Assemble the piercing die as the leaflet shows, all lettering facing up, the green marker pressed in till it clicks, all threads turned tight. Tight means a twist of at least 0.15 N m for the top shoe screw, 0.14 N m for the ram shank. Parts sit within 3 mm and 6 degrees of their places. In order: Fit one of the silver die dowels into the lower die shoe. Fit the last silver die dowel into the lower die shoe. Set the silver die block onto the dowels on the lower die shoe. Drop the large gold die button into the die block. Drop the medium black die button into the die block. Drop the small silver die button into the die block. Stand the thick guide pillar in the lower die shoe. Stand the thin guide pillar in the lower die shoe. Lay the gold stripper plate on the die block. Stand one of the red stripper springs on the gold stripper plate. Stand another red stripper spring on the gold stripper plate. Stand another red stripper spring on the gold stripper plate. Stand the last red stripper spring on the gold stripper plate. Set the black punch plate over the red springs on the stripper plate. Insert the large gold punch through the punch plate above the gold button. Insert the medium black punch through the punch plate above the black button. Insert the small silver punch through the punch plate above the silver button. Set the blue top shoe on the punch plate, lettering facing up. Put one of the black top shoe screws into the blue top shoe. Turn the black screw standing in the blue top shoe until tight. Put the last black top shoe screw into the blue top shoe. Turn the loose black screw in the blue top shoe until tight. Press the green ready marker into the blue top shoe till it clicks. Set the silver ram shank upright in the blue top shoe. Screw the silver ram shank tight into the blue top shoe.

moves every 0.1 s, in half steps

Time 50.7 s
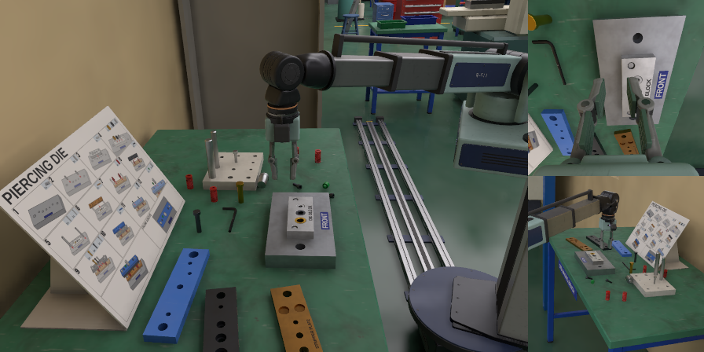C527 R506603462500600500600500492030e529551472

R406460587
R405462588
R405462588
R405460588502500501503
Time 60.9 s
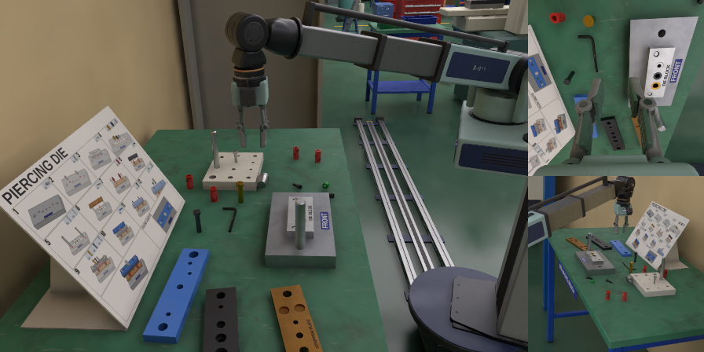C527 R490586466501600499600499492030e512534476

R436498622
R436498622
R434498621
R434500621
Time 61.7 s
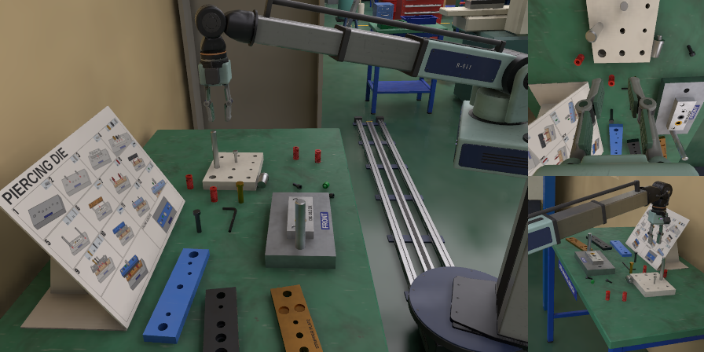C527 R467585509501600499600499492030e491534513

R456534580
R477546545
R493538515
hold
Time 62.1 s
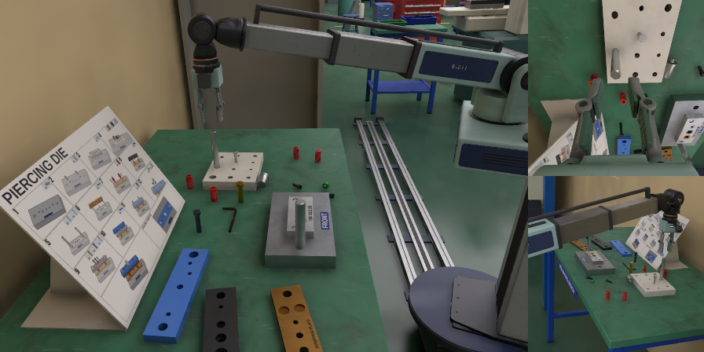C527 R461592519501600499600499492030e485539522

hold
hold
hold
R501518498
R501534498
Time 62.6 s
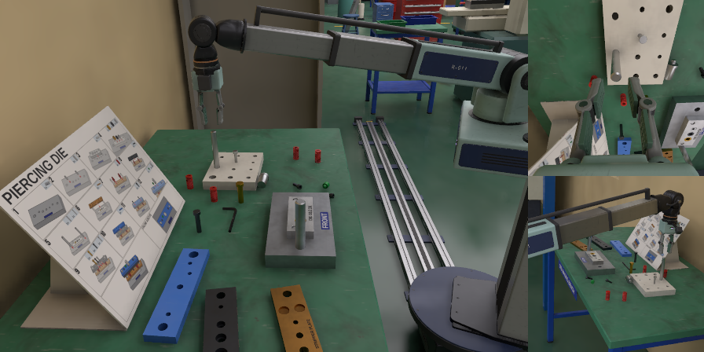C527 R462593519500600500600500492030e486540522

R501546498
R500544500
R500542500
R500542500
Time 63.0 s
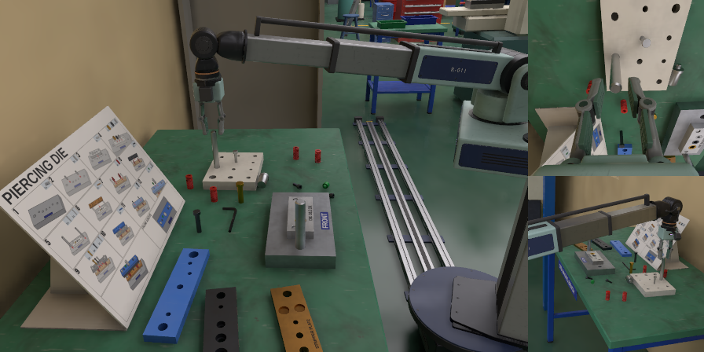C527 R462600519500600500600499492030e486547522

R500538500
R500532500
R500522500
hold
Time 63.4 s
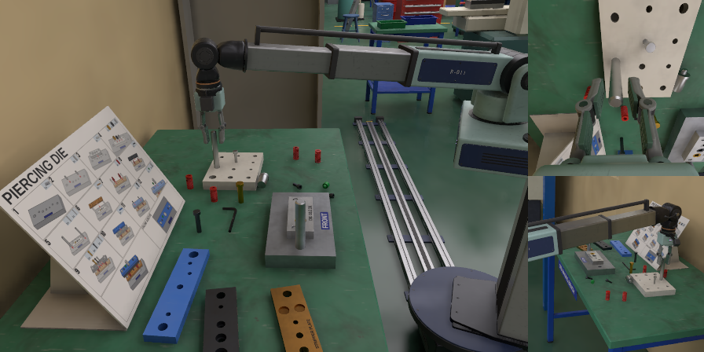C527 R462606519501600500600499492031e486552522

hold
hold
R500500500502500501478
hold
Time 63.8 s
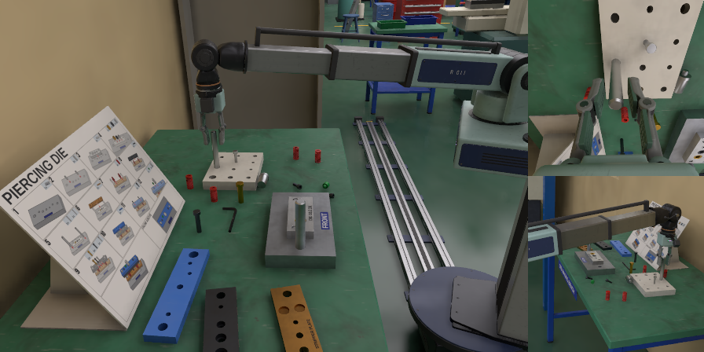C527 R462607519500600500600500492023e486553522

hold
hold
R500496500
R500474500
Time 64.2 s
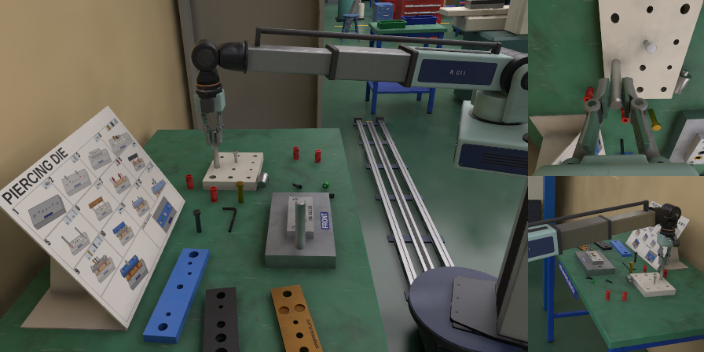C527 R462607519500600501600500492015e486553522

R501446498
R515416488
R530406472
R560424448
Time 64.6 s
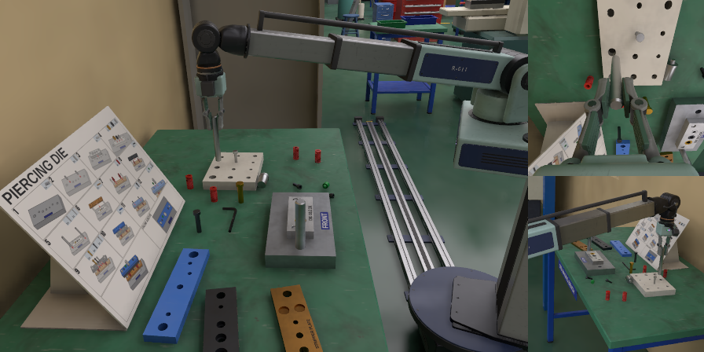C527 R464593516500600501600500492015e488543520

R582454426
R598482415
R602492410
R604496410
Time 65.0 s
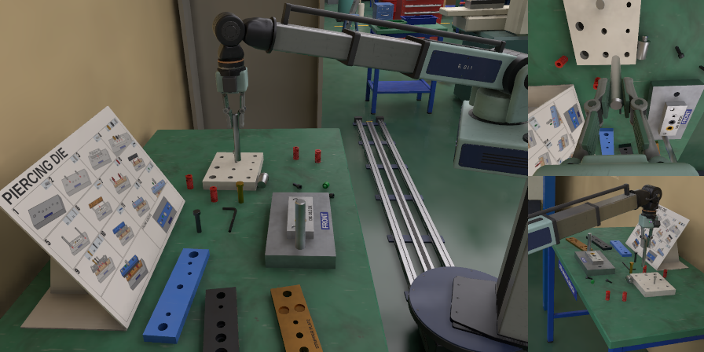C527 R481589502500600501600500492015e503538508

R602498410
R602500410
R602498410
R602498410
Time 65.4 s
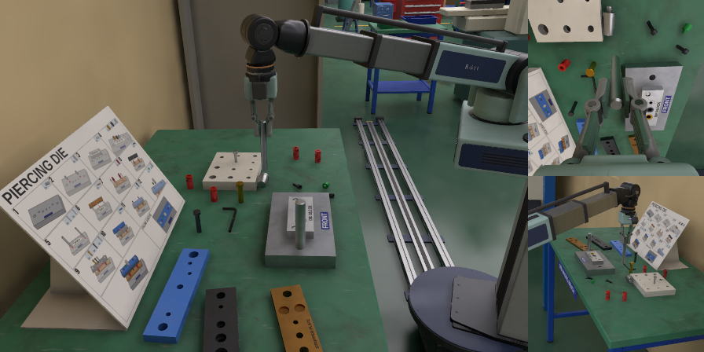C527 R499589486500600501600500492015e520538495

R602498410
R599508413
R590520420498498499500
R563538445
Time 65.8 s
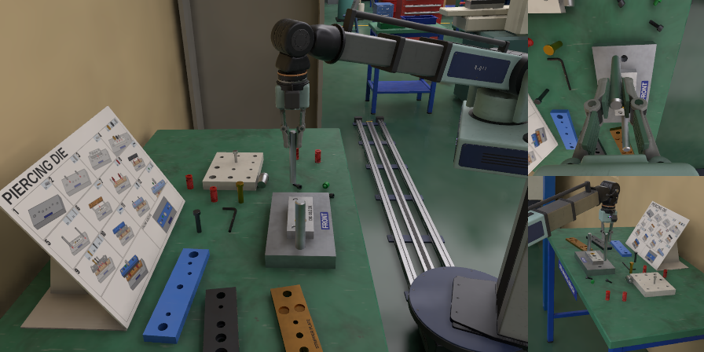C527 R515591471500600501600500492015e536540483

R533548471
R509540491
hold
hold
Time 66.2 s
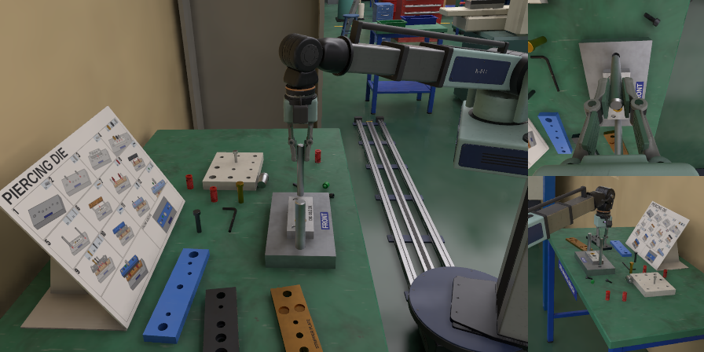C527 R518598469500600500600500493015e540546480

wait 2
R499502502
R499506502
R499508502
R500510500
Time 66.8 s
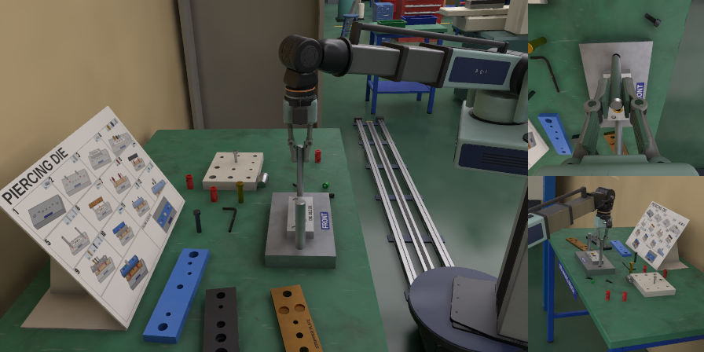C527 R518599469500600500600500493015e540546480

R502510501
R502512501
R500512500
R500512500
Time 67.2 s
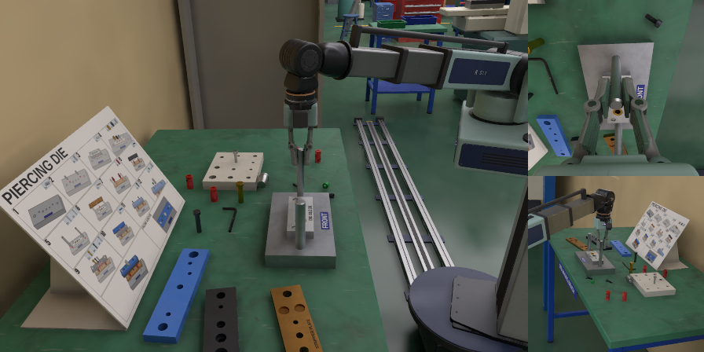C527 R518601469500600500600500493015e540548480

R500510500
R500510500
R500510500
R500512500
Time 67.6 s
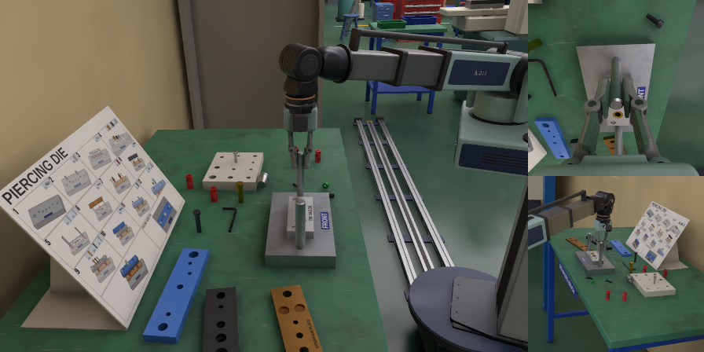C527 R518603469500600500600500493015e540550480

R500512500
R500512500
R500512500
R500512500
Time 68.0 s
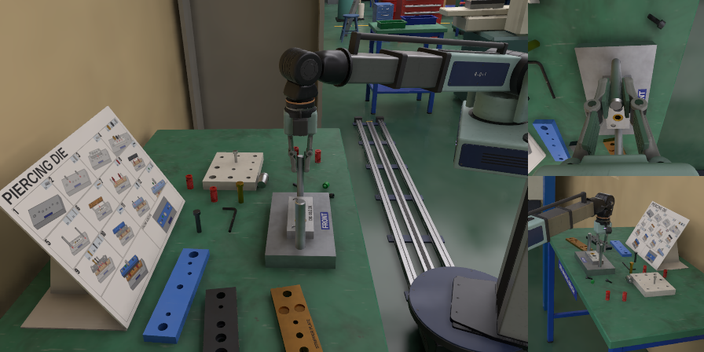C527 R518605469500600500600500493015e540552480

hold
hold
hold
hold
R500500500500500500510
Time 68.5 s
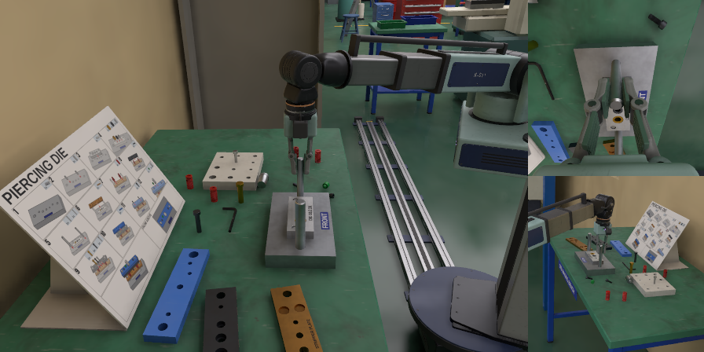C527 R518606469500600500600500493015e540553480

R500500500500500500508
hold
hold
R500488500
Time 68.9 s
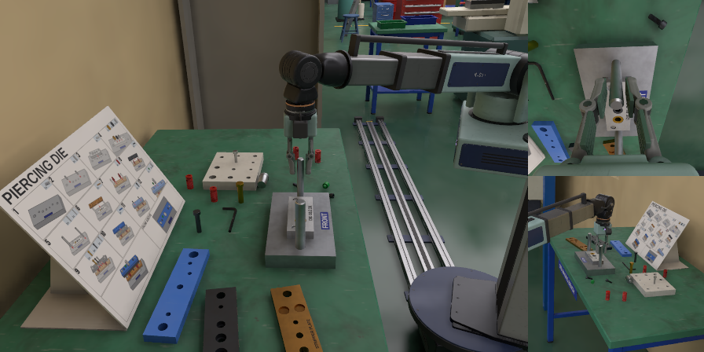C527 R518606469500600500600500493023e540553480

R500464500
R499432496
R500406487
R498410461500498500508
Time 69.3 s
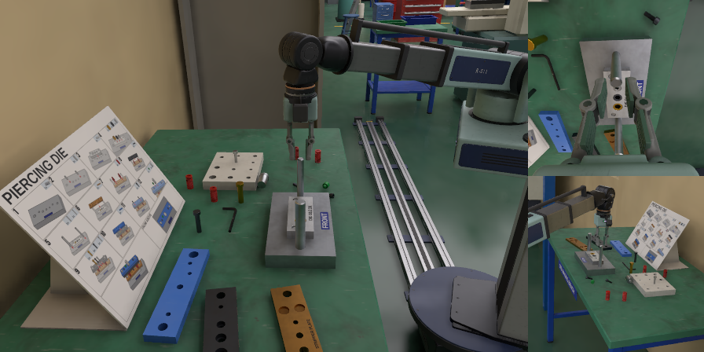C527 R518594468500600500600500493023e540545479

R494444424500496500500
R491486394500492500514
R491516377500492500500
R491528375500492500507
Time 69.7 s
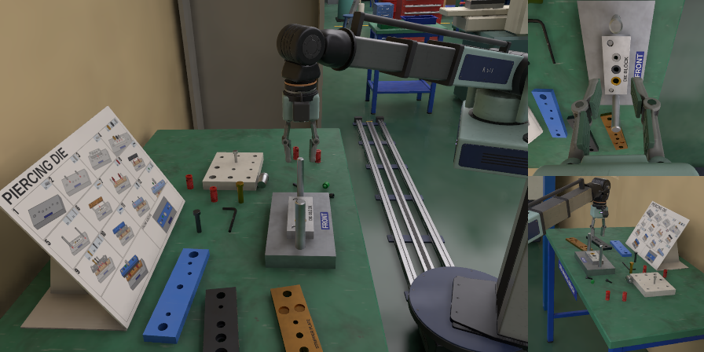C527 R516591450500600500600500497041e537539465

R489534374500492500500
R489536374500490500506
R489536374500490500500
R491534375498490499506
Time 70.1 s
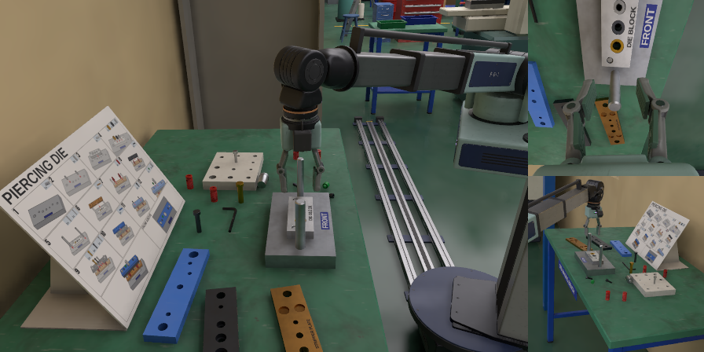C527 R515597429500600501600500502054e535544445

R489534374498492499500
R491534375498492499507
R491534375500492500500
R491536375500492500506
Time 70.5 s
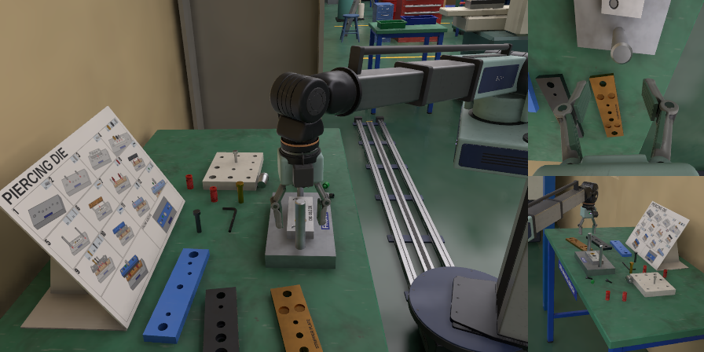C527 R513603407500600501600500507068e532549425

R489534374499492502500
R489534374497490501507
R489534374498490499500
R490538379498490499505
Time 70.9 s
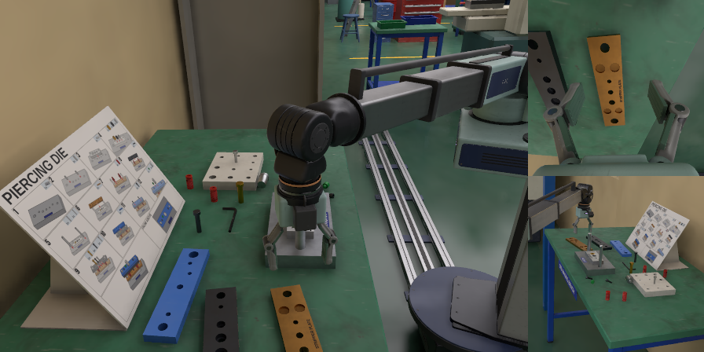C527 R511609385500600500599500513081e529554405

R491546383500492500500
R493554407
R496558444
R499548477
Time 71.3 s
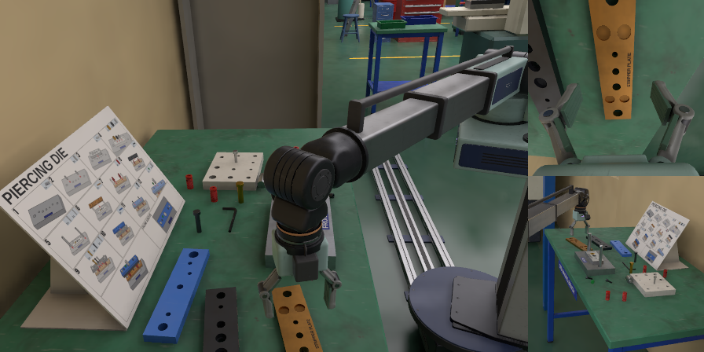C527 R510619370500600501599500516084e527562388

hold
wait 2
R499500502
hold
R500500500500498500500
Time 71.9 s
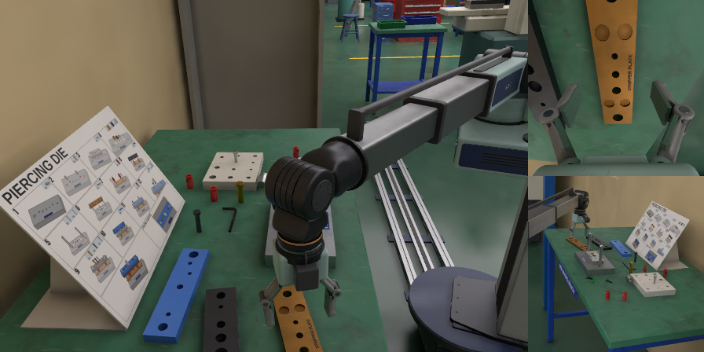C527 R510621370500600500599500516084e527565388

R500502500500498500486
R498516499
R498532499
R498544499
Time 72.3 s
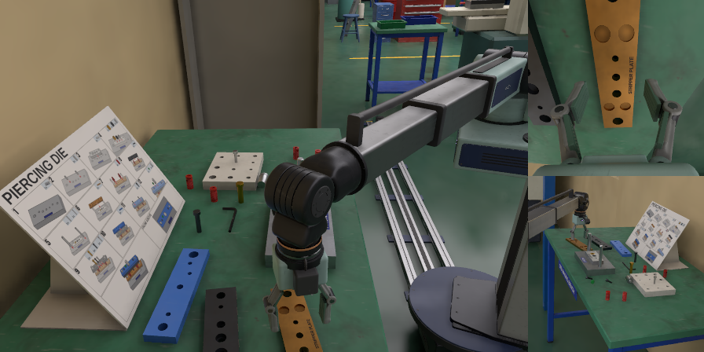C527 R510624370500600500599500517070e527567388

R500546500
R500542500
R500536500
R500522500
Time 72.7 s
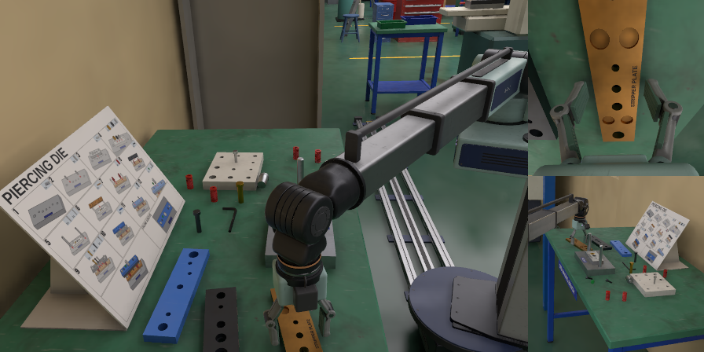C527 R510631370500600500599500517070e527574388

R500512500
hold
hold
hold
R500500500500500500473
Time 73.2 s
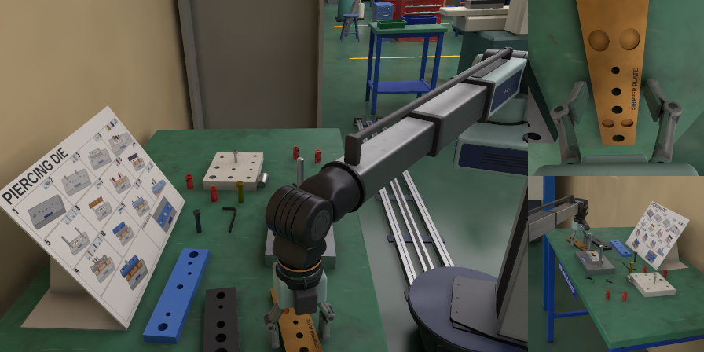C527 R510632370500600500599500517070e527575388

hold
hold
hold
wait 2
R500486500
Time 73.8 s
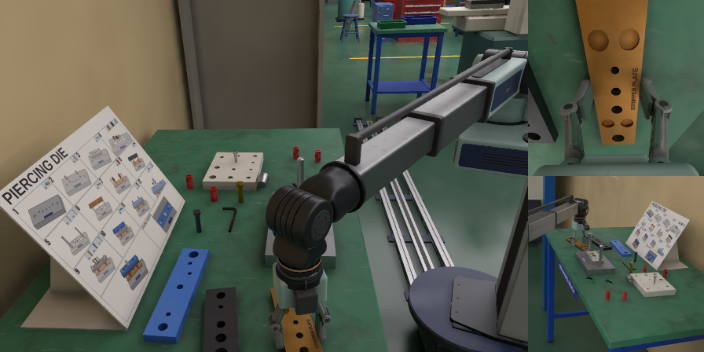C527 R510632370500600500599500517056e527575388

R500462500
R500426500
R502386501
R502356501
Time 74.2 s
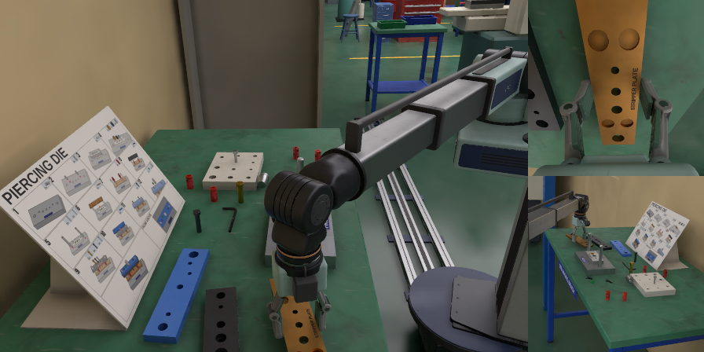C527 R510623370500600500599500517056e527567388

R500350500
R501356515500502500500
R503374541500504500500
R507402574500506500500
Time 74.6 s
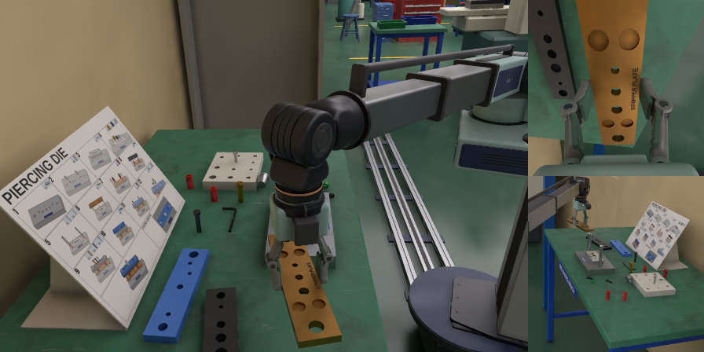C527 R510600372500600501599500516056e527546390

R509434604500510500500
R513460625500512500500
R513474633500512500500
R512476635500512500500
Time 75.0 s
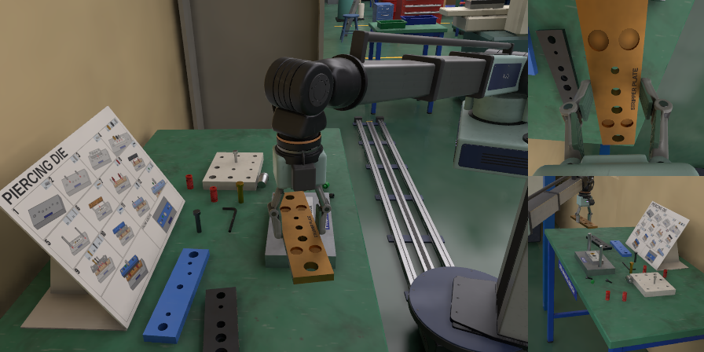C527 R511592391500600500600500509056e529539408

R512476635500512500500
R512480635500512500500
R512480635500512500500
R513478633500512500500
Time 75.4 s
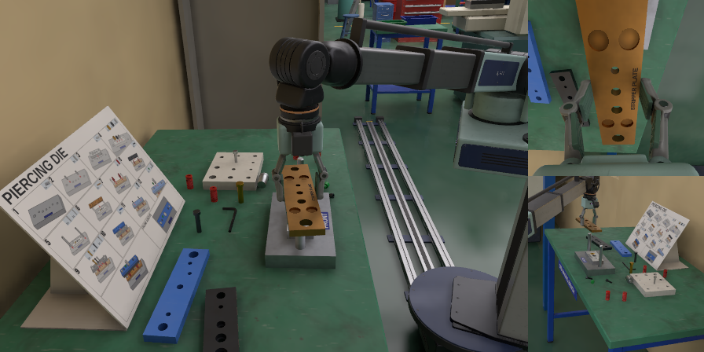C527 R513590415500600500600500502056e532538430

R513478633500512500500
R511484632502512501500
R510496628502512501500
R510514602502510501500
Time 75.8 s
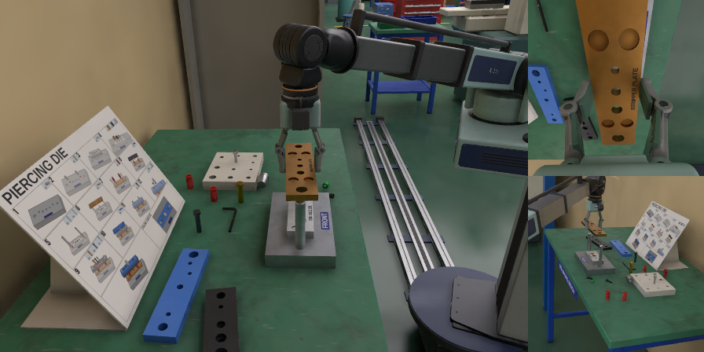C527 R515588437500600500600500495056e535537451

R506534563
R504536525
R501524504
R501504498500500500500
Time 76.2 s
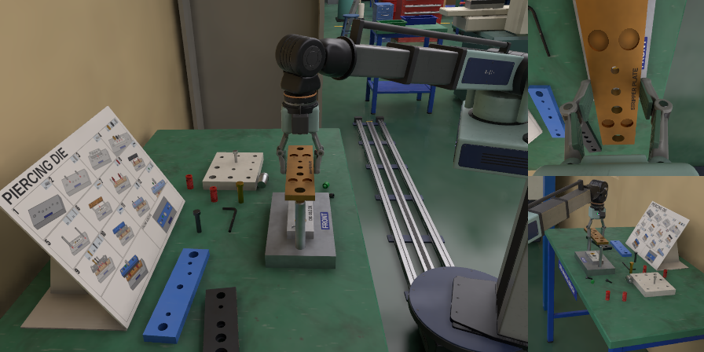C527 R516595445500600500600500492056e537542459

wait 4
R502490501
hold
hold
R502492501
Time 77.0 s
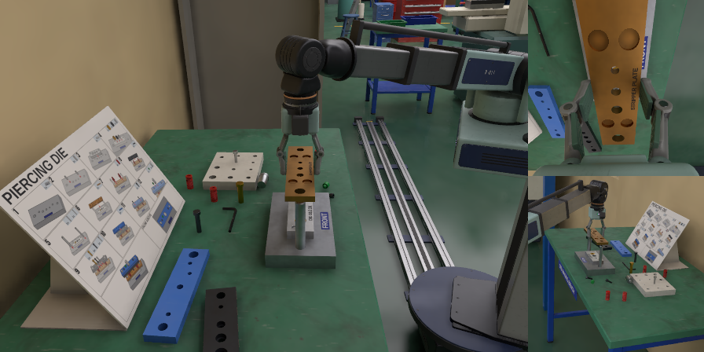C527 R516595445500600500600500492056e536542458

R501496503
R501500503
R501504503
R502504501
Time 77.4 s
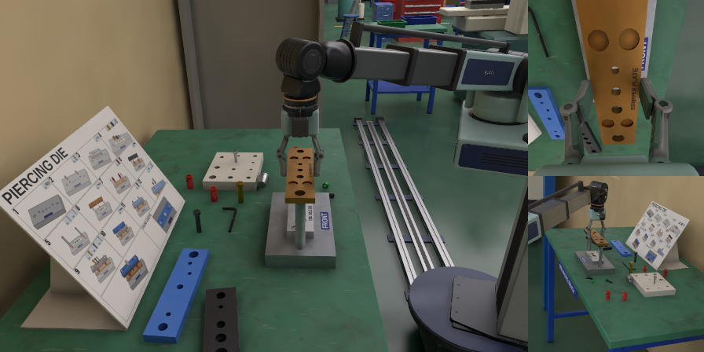C527 R516596445500600500600500492056e537543459

R502504501
R502502501
R500502500
R500502500
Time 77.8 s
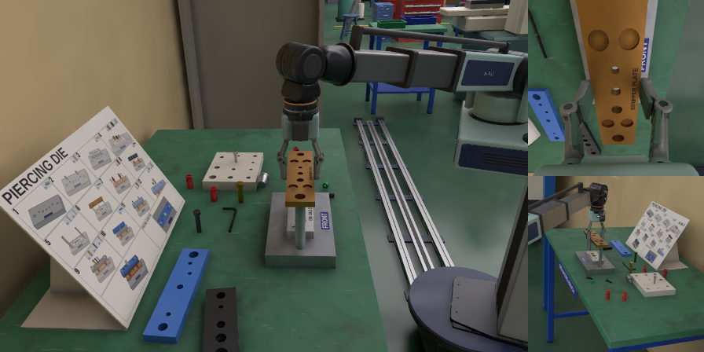C527 R516598445500600500600500492056e537545459

R500502500
R502500501
hold
hold
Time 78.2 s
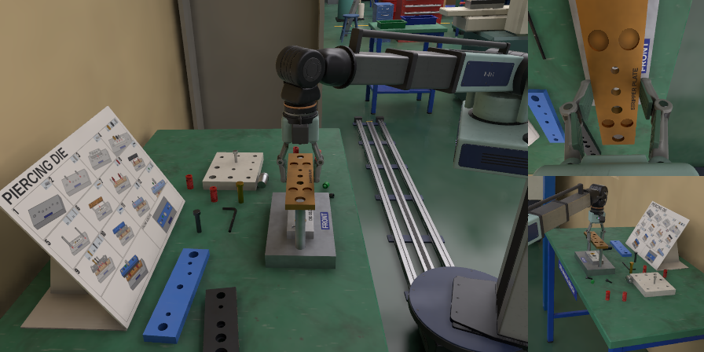C527 R516599445500600500600500492056e537547459

hold
R502510501
R502528501
R500544500
R500546500
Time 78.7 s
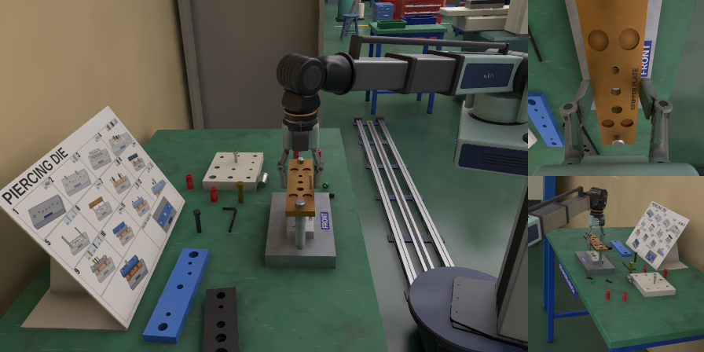C527 R516604445500600500600500492056e537551459

R500546500
R502546501
R502546501
R502540501
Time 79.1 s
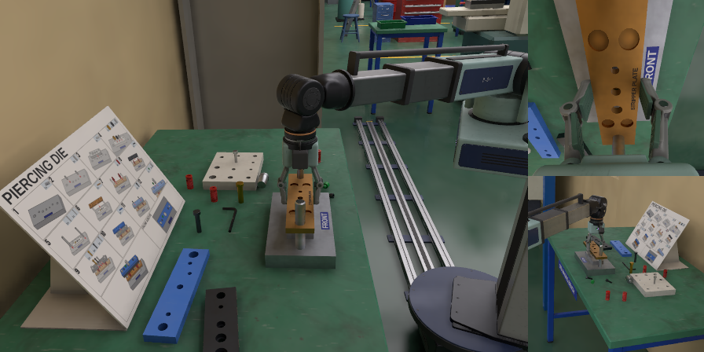C527 R516614445500600500600500492056e537559459

R500528500
R500524500500500500512
hold
hold
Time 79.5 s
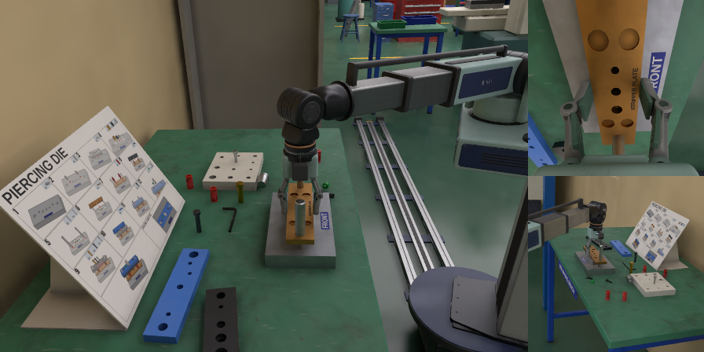C527 R516619445500600500600500492057e537564459

hold
hold
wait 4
R500502500
hold
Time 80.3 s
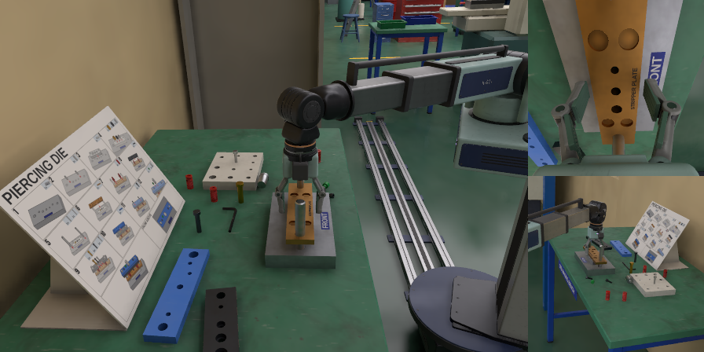C527 R516619445500600500600500492068e537564459

hold
hold
R499476502
R495450503500500500496
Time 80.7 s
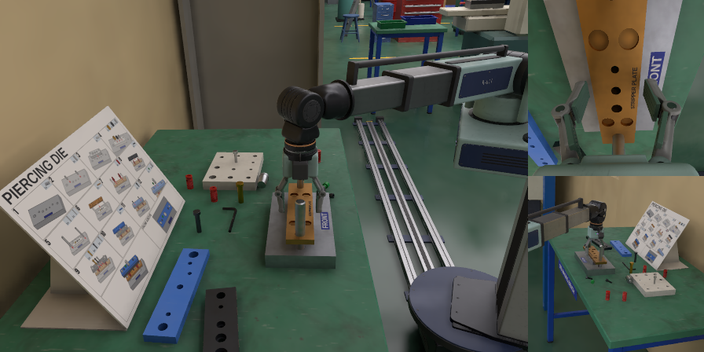C527 R516617445500600500600500492068e537563459

R475428517500504500500
R453426535500506500490
R425450555500512500500
R405478569500514500494
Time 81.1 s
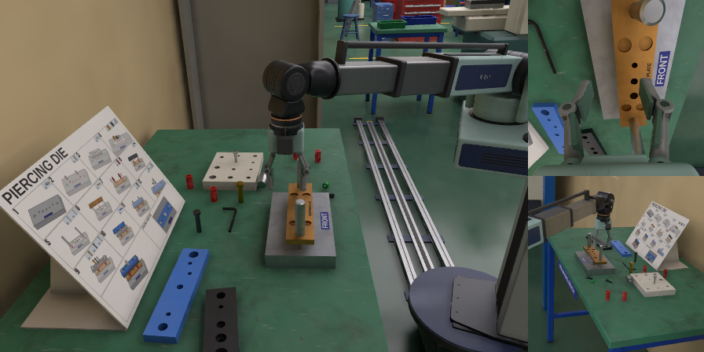C527 R509607450500600500599500489058e530553463

R395500575500516500500
R390508577500514500495
R392510578500514500500
R391510580500514500494
